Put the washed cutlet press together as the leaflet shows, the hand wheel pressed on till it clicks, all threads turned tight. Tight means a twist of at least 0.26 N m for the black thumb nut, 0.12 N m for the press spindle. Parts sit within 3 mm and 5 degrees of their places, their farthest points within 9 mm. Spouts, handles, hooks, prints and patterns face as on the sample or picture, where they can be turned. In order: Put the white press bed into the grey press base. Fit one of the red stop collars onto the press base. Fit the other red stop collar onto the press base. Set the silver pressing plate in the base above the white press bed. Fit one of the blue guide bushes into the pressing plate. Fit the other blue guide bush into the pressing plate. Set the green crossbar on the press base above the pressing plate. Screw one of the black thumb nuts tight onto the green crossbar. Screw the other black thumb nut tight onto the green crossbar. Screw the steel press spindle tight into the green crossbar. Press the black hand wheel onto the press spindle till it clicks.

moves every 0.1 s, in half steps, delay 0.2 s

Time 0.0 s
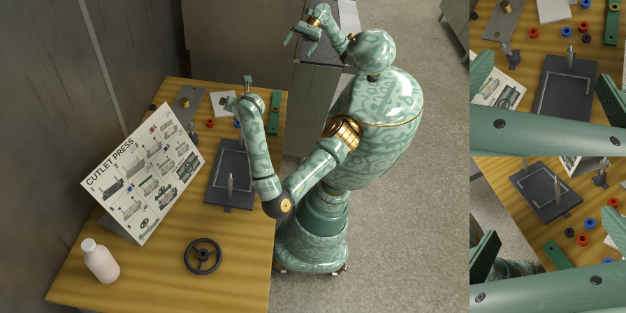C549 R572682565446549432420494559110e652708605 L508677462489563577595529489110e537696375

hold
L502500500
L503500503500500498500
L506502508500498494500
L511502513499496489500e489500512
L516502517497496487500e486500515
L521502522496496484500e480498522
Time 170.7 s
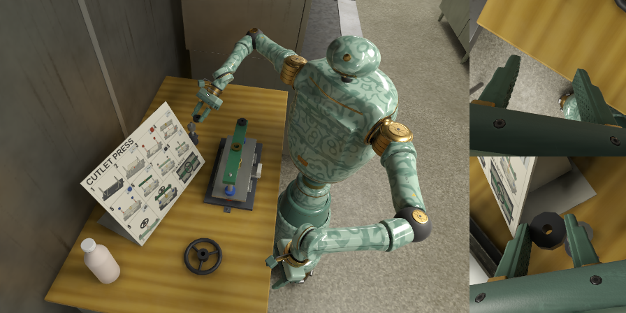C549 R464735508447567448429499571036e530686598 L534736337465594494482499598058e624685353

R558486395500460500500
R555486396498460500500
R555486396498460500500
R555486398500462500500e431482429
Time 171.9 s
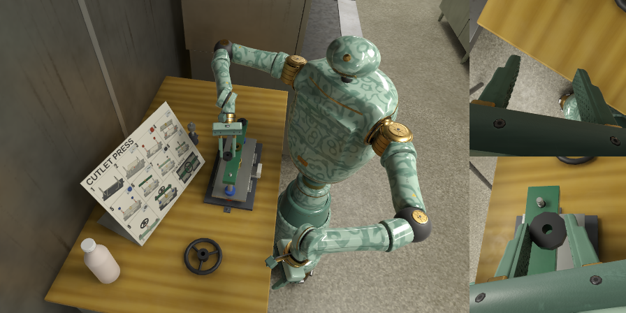C549 R500726445503568426400500495036e495679558 L534736337465594494482499598058e624685353

hold
R500500502
hold
hold
R500498502
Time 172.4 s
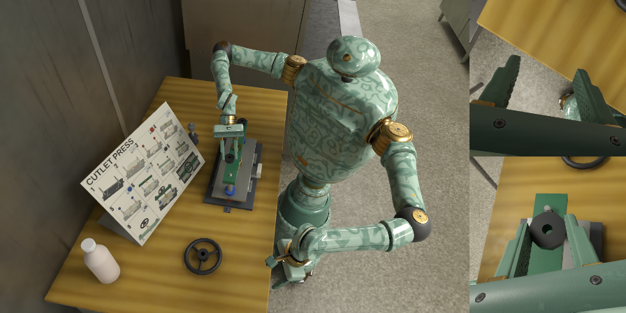C549 R501726442506568427400499491036e493679554 L534736337465594494482499598058e624685353

hold
R500498502
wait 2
R503504488
R504508474
R506512462e488498458
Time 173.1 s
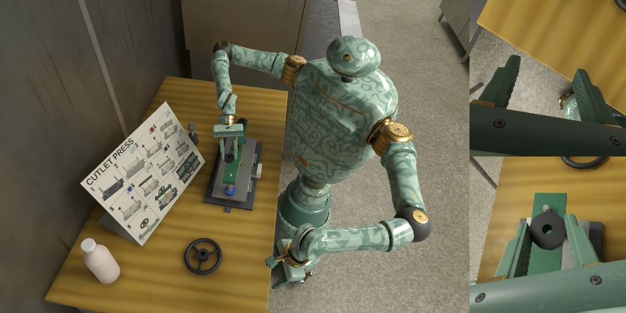C549 R501726442506568427400499491036e493679555 L534736337465594494482499598058e624685353

R507512458e489500456
R505512464e491502463
R505510472
R502510484
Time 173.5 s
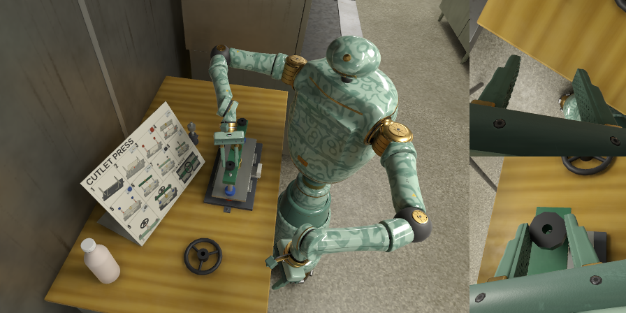C549 R502728434506568427400499491036e491679547 L534736337465594494482499598058e624685353

R501508494
R500508500
R501508502
R501510502
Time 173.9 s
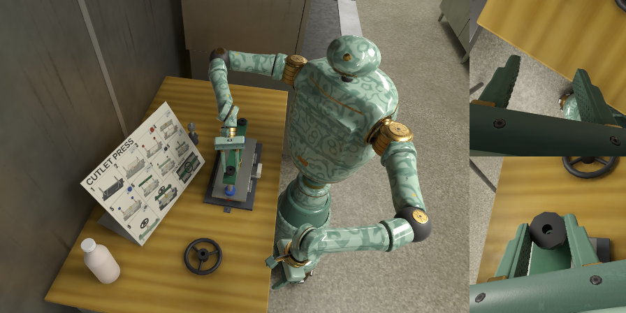C549 R503730431506568427400499491036e490680542 L534736337465594495482499598058e624684353

R501510502500500498500
R500510500
R500508500
R500506500
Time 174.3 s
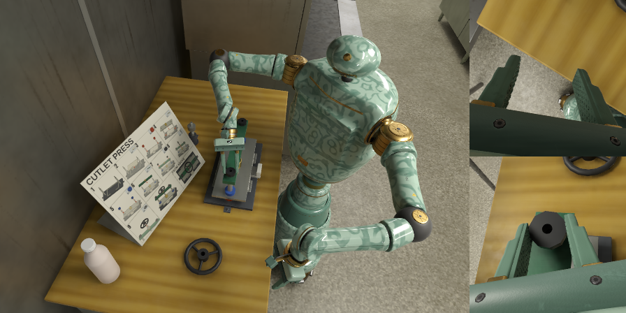C549 R503732431506568427400499491036e490681542 L534736337465594494482499598058e624684353

hold
hold
R500506500500502500513
hold
hold
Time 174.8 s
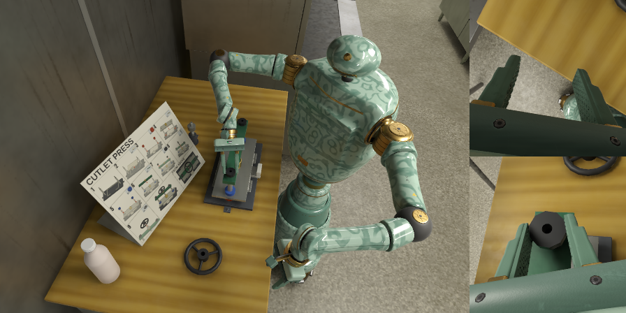C549 R503733431506567426400499491036e490682542 L535736337465594494482499598058e624684353

hold
hold
hold
R501498502508500500500
R501496502522500502500
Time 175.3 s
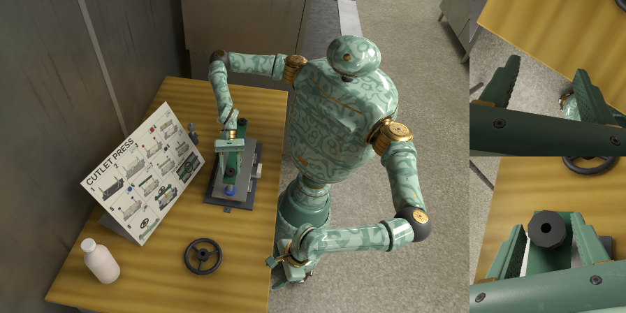C549 R503734431506567426400499492049e490682542 L534736337465594494482499598058e624684353

R501496502534498503500
R500498502538498504500
R500500502538500504500
R501502502538500504500
